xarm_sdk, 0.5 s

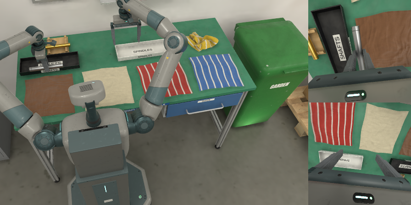R 529 -243 1107, 0 0 -100, 0 100 0, 128. L 559 230 954, 6 0 -100, -100 0 -6, 24. Base. Camera -721 -50 2195, 58 -18 -80, -23 -97 5
right.set_servo_cartesian([528.7, -242.8, 1107.1, 180.0, -0.2, 180.0])
right.set_gripper_position(850)
left.set_servo_cartesian([558.7, 230.3, 954.0, -176.6, -0.2, -89.8])
left.set_gripper_position(161)
base.move(0.0, 0.0, 0.0)

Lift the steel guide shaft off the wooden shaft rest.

right.set_servo_cartesian([528.3, -242.9, 1107.2, 180.0, -0.1, 180.0])
left.set_servo_cartesian([468.2, 241.9, 920.7, -179.9, 0.0, -89.8])
left.set_gripper_position(95)
